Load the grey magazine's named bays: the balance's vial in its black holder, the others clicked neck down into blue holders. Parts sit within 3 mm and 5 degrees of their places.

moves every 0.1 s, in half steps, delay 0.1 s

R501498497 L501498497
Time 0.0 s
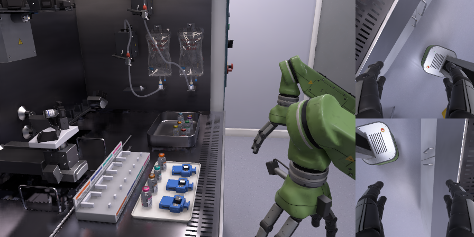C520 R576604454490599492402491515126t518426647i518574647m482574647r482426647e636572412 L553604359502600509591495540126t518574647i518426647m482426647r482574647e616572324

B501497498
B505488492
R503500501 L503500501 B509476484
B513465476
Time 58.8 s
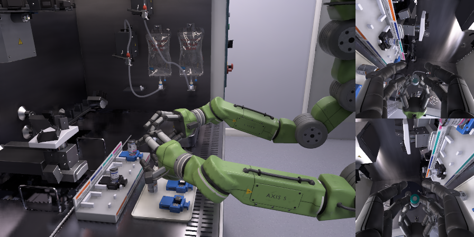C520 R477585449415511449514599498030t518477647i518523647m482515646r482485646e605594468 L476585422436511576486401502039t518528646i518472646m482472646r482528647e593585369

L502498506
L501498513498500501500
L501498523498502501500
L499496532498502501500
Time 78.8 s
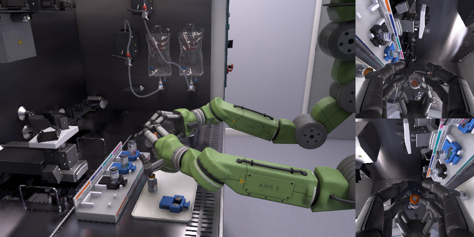C520 R477585448415510448513599497030t518477647i518523647m482515646r482485646e605594468 L474585430436511576486401503045t518531646i518469647m482470647r482530646e591581371

hold
hold
hold
Lm500511501r500489501
Lm500518497r500483497
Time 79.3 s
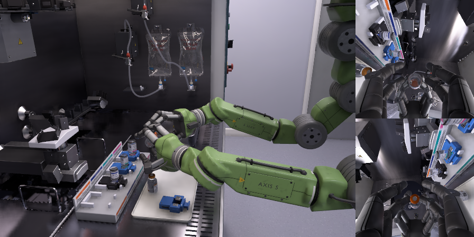C520 R477585448415510448513599497030t518477647i518523647m482515646r482485646e605594468 L474585431436511576486401503045t518531646i518469647m482470647r482530646e591581371

Lm500518496r500482496
Lm500518494r500482494
Lm500519492r500481492
hold
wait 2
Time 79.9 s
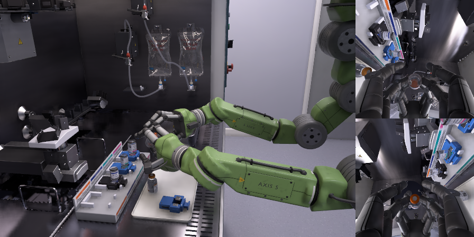C520 R477585448415510448513599497030t518477647i518523647m482515646r482485646e605594468 L474585431436511576486401503045t518531646i518469647m482481646r482520646e591581371

hold
Rm500511499r500488500
Rm500509498r500489499
Rm500509497r500490498
Rm500509500r500493500
Rm500503502r500499501
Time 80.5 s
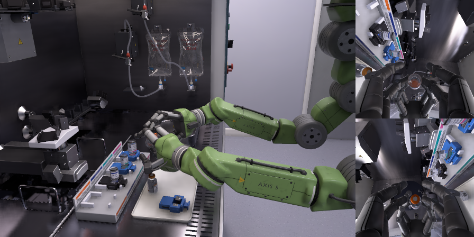C520 R477585448415510448513599497030t518477647i518523647m482524643r482475644e605594468 L474585431436511576486401503045t518531646i518469647m482481646r482520645e591581371

Rm500500503r500501502
hold
Rm500498501
hold
hold
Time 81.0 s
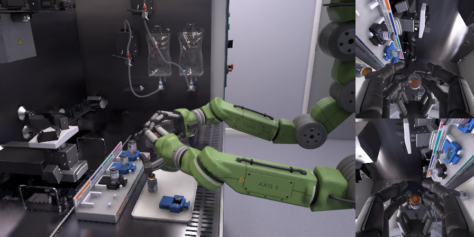C520 R477585448415510448513599497030t518477647i518523647m482525646r482475646e605594468 L474585431436511576486401503045t518531646i518469647m482481646r482520645e591581371

R508498512 L504498491
R516498528502500499500 L504498481498502501500
R526498552507498500500 L511498472485504507500
R530496569514498500500 L516500469470508512500
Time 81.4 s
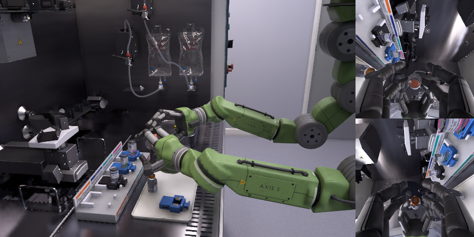C520 R479585453415511448513599498030t518477647i518523647m482525646r482475646e606594469 L475585428436512576487401505045t518531646i518469647m482481646r482520645e591581370

R526496567528496499500 L519502474460510516500
R519496552541494498500 L520502483456508516500
R509494537548494498500 L519502488454508517500
R506494527549494499500 L519500488454510517500
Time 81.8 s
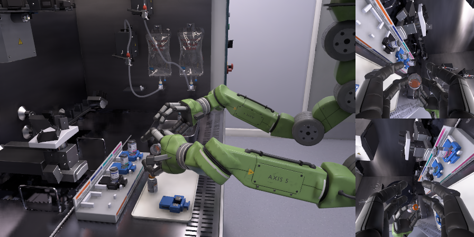C520 R484585466417523449513597522030t518477647i518523647m482525646r482475646e605593471 L479586423439528574500406535045t518531646i518469647m482481646r482520645e593579370

R504492521548494498500 L520500487456510516500
R504492521548494498500 L521500489456510516500
R504494521548494498500 L521502489456510516500
R504494521548494498500 L520500490454510517500
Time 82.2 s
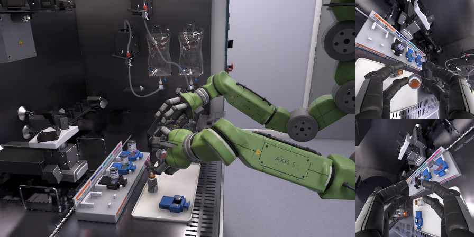C520 R484584471419539456512584552030t518477647i518523647m482525646r482475646e601590473 L482587421439543567513422561045t518531646i518469647m482481646r482520645e595577370

R503494519547494499500 L520502490454510517500
R503494519547494499500 L520502490457510518500
R506496520548494498500 L521504489456510516500
R506496520548494498500 L521502489456510516500
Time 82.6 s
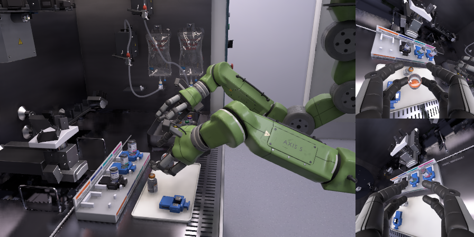C520 R485584477421555471509556582030t518477647i518523647m482525646r482475646e598588474 L487588418437557553528453584045t518531646i518469647m482481646r482520645e598576370

R505496518548494498500 L521502489457508518500
R505494518547494499500 L520508490456508516500
R505494518547494499500 L518522491462508515500
R503498519546494497500 L516534492468508513500
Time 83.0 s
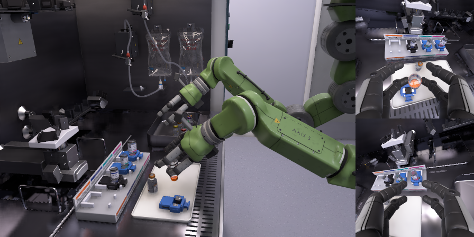C520 R485583482423563489505524597030t518477647i518523647m482525646r482475646e596587473 L491590415432564537538487592045t518531646i518469647m482481646r482520645e601576369

R502498515535496499500 L511544495481504507500
R503498508523498499500 L504546500
L502538499
L502524499500500500500
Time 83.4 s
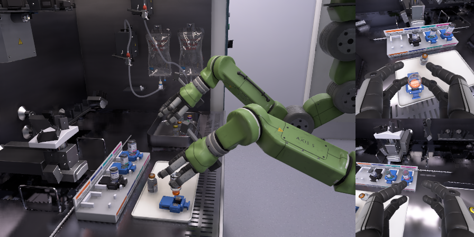C520 R485583485424565501502500600030t518477647i518523647m482525646r482475646e595587471 L492600414431565531541500591045t518531646i518469647m482481646r482520645e605579368

L503512501
L503502501
hold
hold
hold
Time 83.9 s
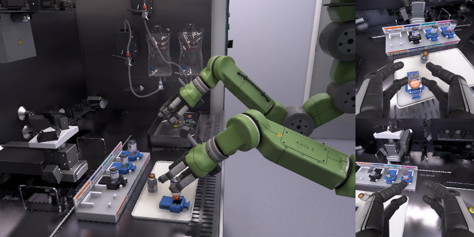C520 R485583485424565502502500600030t518477647i518523647m482525646r482475646e595587471 L492602414430565531541500591045t518531646i518469647m482481646r482520645e606580368

L504498500498498501500
L504500500
L504506500
L502510499
L502510499
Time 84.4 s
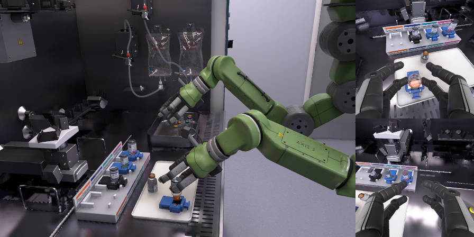C520 R485583485424565501502500600030t518477647i518523647m482525646r482475646e595587471 L493603414430565530540501592045t518531646i518469647m482481646r482520645e606580368

L502508499
L503510501
L503510501
L502510499
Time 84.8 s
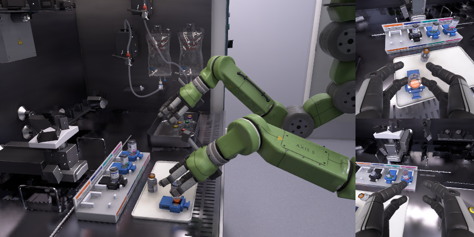C520 R485583485424565501502500600030t518477647i518523647m482525646r482475646e595587471 L492605414430565530540501592045t518531646i518469647m482481646r482520645e606580368

L502510499
L502510499
L502508499
L503512498499500498500
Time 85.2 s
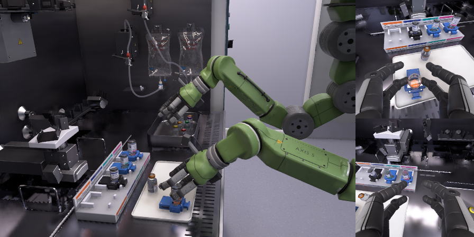C520 R485583485424565501502500600030t518477647i518523647m482525646r482475646e595587471 L492607414430565530540501592045t518531646i518469647m482481646r482520645e607581368

L504514500
hold
hold
L503504498
